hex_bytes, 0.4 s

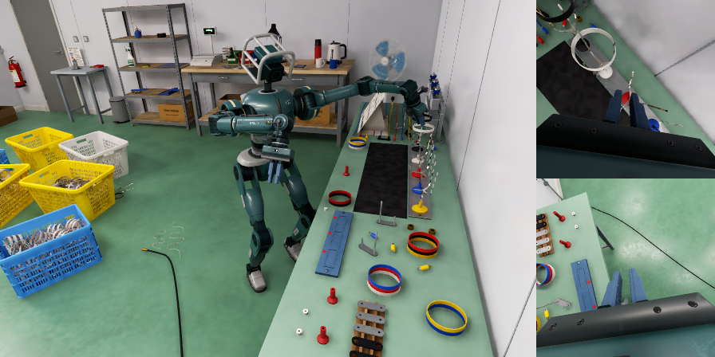R -16 612 1127, -22 87 -45, -92 -2 40, 15. L 704 609 1630, 46 87 19, 31 4 -95, 15. Base. Camera 887, -3 47 88, 100 6 0

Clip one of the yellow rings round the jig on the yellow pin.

800800800800800800DD4800800800800800800DC6B944D7838
